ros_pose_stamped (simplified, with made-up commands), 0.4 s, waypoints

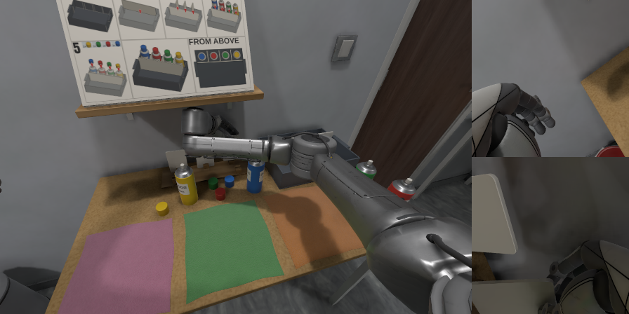R 768 -177 131, 0 -75 -67, 100 0 0, 0, tips 18 45 132, 30 58 134, 6 63 135, -11 57 131. L 488 398 248, -3 14 -99, -99 -15 1, 69, tips 12 -8 134, 25 -93 135, 6 -93 135, -11 -94 131. Base. Head -15 38. Camera 139 -20 546, 76 -21 -62, -26 -97 0
right_pose: {position: {x: 0.7681, y: -0.1766, z: 0.1312}, orientation: {x: 0.645, y: 0.646, z: -0.288, w: 0.290}}
right_gripper: {position: 0.0000}
right_thumb: {thumb_x: 0.0179, thumb_y: 0.0453, thumb_z: 0.1321}
right_index: {index_x: 0.0304, index_y: 0.0579, index_z: 0.1340}
right_middle: {middle_x: 0.0063, middle_y: 0.0628, middle_z: 0.1351}
right_ring: {ring_x: -0.0110, ring_y: 0.0573, ring_z: 0.1314}
left_pose: {position: {x: 0.4884, y: 0.3979, z: 0.2484}, orientation: {x: -0.756, y: 0.651, z: 0.055, w: 0.043}}
left_gripper: {position: 0.0689}
left_thumb: {thumb_x: 0.0116, thumb_y: -0.0082, thumb_z: 0.1340}
left_index: {index_x: 0.0246, index_y: -0.0931, index_z: 0.1350}
left_middle: {middle_x: 0.0063, middle_y: -0.0935, middle_z: 0.1353}
left_ring: {ring_x: -0.0112, ring_y: -0.0937, ring_z: 0.1311}
base: {forward: 0.0000, left: 0.0000, turn_left: 0.000}
head: {pan: -0.262, tilt: 0.663}

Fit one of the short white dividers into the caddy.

right_pose: {position: {x: 0.7646, y: -0.1788, z: 0.1315}, orientation: {x: 0.636, y: 0.655, z: -0.285, w: 0.293}}
right_thumb: {thumb_x: 0.0200, thumb_y: 0.0729, thumb_z: 0.1179}
right_index: {index_x: 0.0213, index_y: 0.0411, index_z: 0.1254}
right_middle: {middle_x: 0.0060, middle_y: 0.0508, middle_z: 0.1292}
right_ring: {ring_x: -0.0110, ring_y: 0.0573, ring_z: 0.1315}
left_pose: {position: {x: 0.4885, y: 0.3979, z: 0.2484}, orientation: {x: -0.756, y: 0.651, z: 0.055, w: 0.043}}
left_gripper: {position: 0.0692}
left_thumb: {thumb_x: 0.0119, thumb_y: -0.0077, thumb_z: 0.1340}
left_index: {index_x: 0.0246, index_y: -0.0930, index_z: 0.1350}
left_middle: {middle_x: 0.0063, middle_y: -0.0930, middle_z: 0.1354}
left_ring: {ring_x: -0.0111, ring_y: -0.0936, ring_z: 0.1311}
